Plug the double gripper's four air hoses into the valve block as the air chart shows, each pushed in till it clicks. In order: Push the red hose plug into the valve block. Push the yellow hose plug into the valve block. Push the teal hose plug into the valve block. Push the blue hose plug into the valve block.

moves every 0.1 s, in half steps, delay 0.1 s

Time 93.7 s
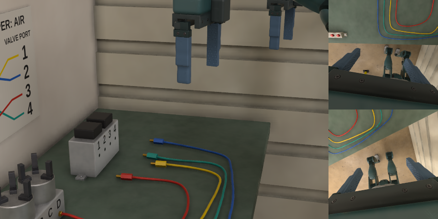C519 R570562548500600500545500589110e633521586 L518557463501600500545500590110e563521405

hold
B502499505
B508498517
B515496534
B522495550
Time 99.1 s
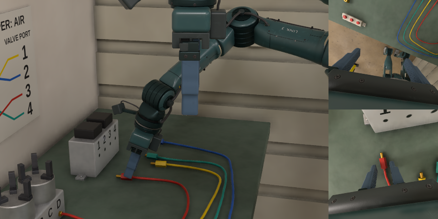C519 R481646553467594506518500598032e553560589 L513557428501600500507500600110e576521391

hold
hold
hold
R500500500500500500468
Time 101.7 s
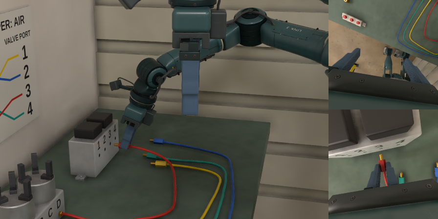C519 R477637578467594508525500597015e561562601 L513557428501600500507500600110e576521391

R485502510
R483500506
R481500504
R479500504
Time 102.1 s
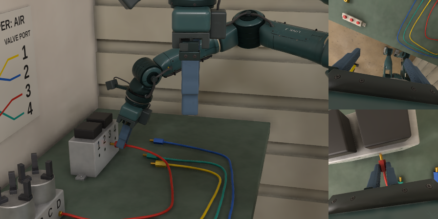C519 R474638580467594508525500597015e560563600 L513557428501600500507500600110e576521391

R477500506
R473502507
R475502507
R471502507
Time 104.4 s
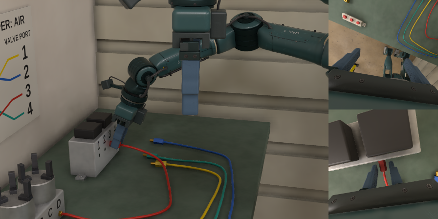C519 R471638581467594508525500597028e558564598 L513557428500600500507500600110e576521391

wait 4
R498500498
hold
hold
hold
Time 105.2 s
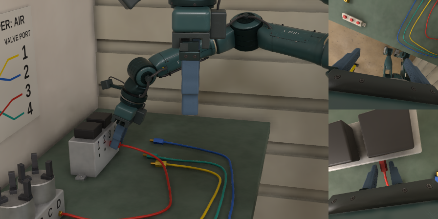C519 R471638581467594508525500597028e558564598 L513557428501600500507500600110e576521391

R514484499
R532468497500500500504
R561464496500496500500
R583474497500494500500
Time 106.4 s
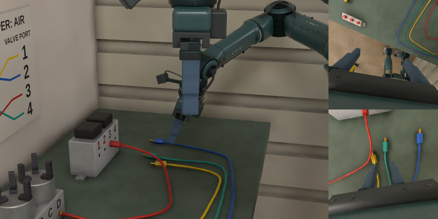C519 R509634579466594506515500599032e584559619 L513557428501600500507500600110e576521391

hold
hold
R502494482
R504488466
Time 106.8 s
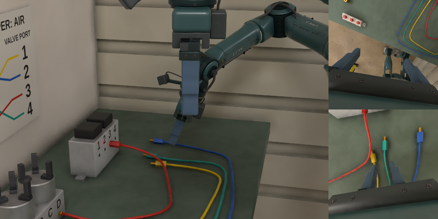C519 R509634579466594505515500599032e584560619 L513557428501600500507500600110e576521391

R504496462
R503508472500502500500
R502510484
hold
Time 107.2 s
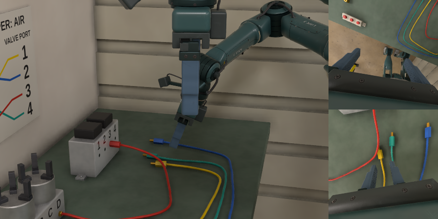C519 R510634572466594506516500599032e581559617 L513557428501600500507500600110e576521391

hold
hold
R514514497
R524528497498498500500
R514540499
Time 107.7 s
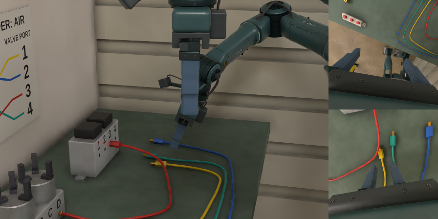C519 R510635571466594506516500599032e581559617 L513557428501600500507500600110e576521391

R496542502500500500500
R484542500
R484540500
R486528503
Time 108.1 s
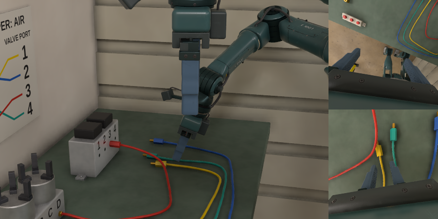C519 R511643571466594505515500599032e579563617 L513557428501600500507500600110e576521391

R488514501
R482504498
R474500499e481494486
R472500499
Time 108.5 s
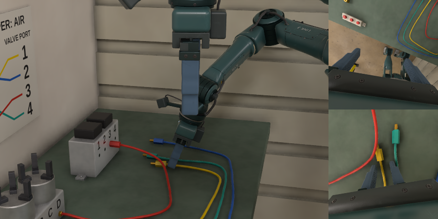C519 R508647572466594505515500599032e576564615 L513557428500600500507500600110e576521391

R472500499
R480504500
R486504501
hold
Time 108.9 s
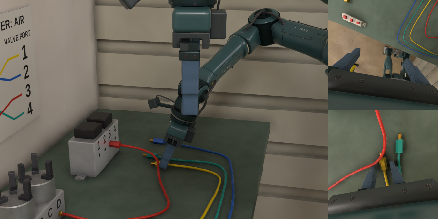C519 R503648571466594505515500599032e573564613 L513557428501600500507500600110e576521391

hold
hold
R500500502500500500468
hold
hold
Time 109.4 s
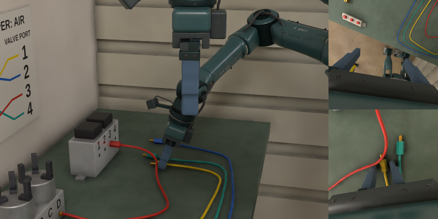C519 R502648572466594505515500599032e572564612 L513557428501600500507500600110e576521391

hold
hold
hold
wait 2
R505486511
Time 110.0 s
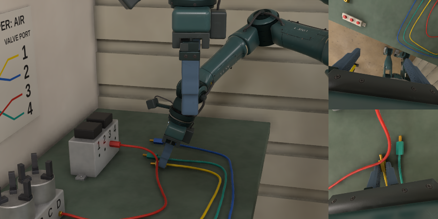C519 R502648572466594505515500599015e572564612 L513557428501600500507500600110e576521391

R508468519
R501442512500504500500
R484430498500506500500
R454448477500506500500
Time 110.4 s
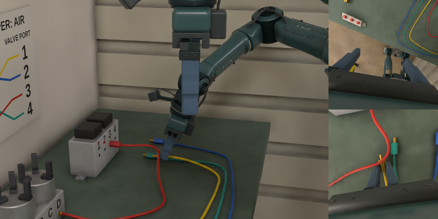C519 R503642574466594505516500599015e575562614 L513557428500600500507500600110e576521391

R430478459500506500500
R419496449500508500500e425496432
R417500449500508500500e431498428
R416504453500506502500
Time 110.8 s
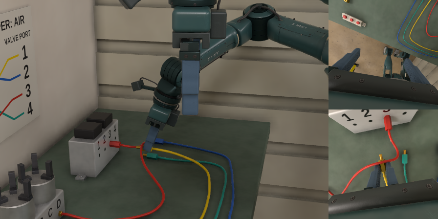C519 R490635567467594507521500598015e565559605 L513557428501600500507500600110e576521391

R420510459500504502500
R438514475500504502500
R461516492
R482510502
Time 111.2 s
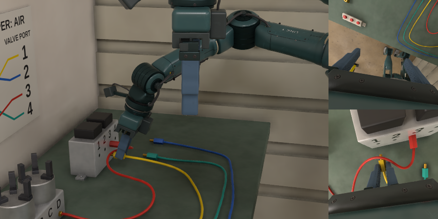C519 R474636559467594508525500597015e554562591 L513557428501600500507500600110e576521391

hold
R500500500
hold
hold
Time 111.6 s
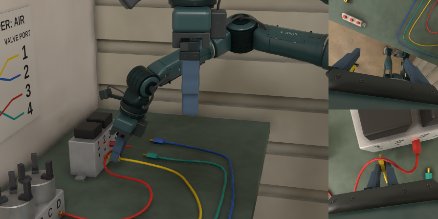C519 R472638559467594508525500597015e553564590 L513557428500600500507500600110e576521391

hold
R504510498
R512520497500500498500
R525530495497500490500
R537532492496500481500
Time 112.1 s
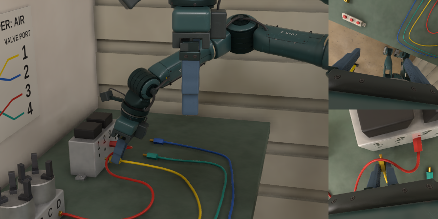C519 R473640559467594509525500597015e553564590 L513557428501600500507500600110e576521391

R547526489494500477500
R550518487494498477500
R539510490496500481500
R527506495497500486500
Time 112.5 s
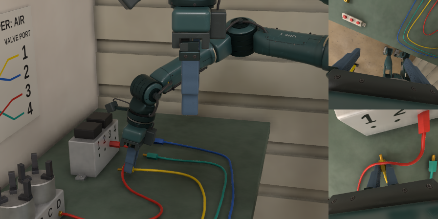C519 R482645556481598505525500597015e553566591 L513557428501600500507500600110e576521391

R512502497
hold
hold
R510502497
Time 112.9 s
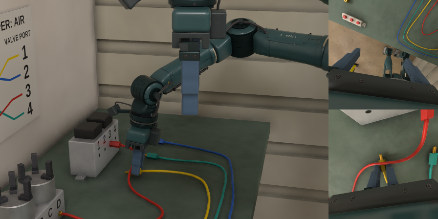C519 R486646556487599504525500597015e553567591 L513557428501600500507500600110e576521391

R523506492
R537506490
R545506489
R539504492
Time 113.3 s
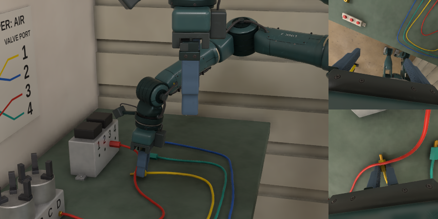C519 R490646554487599504525500597015e555566593 L513557428501600500507500600110e576521391

R525502495e507490509
R510500497
hold
hold
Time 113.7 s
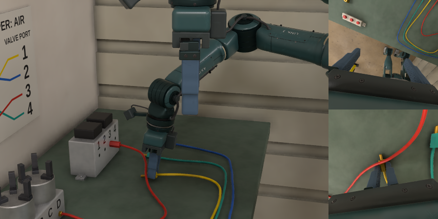C519 R496647553487599504525500597015e556564596 L513557428501600500507500600110e576521391

hold
R516498502
R534496506
R551490511
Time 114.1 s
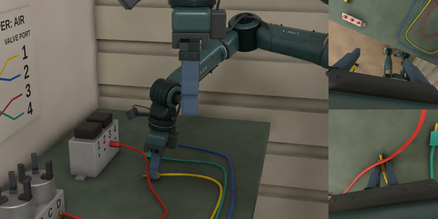C519 R498647553487599504525500597015e557564596 L513557428501600500507500600110e576521391

R557480514
R539456510500500502500
R510440505501500506500
R470448503505500513500
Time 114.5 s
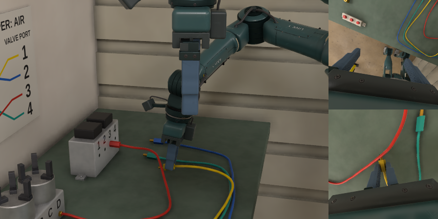C519 R507640555485599504525500597015e563561604 L513557428501600500507500600110e576521391

R439470504506500519500e490482483
R423486506504500521500
R419494508504500521500
R419498508503500514500
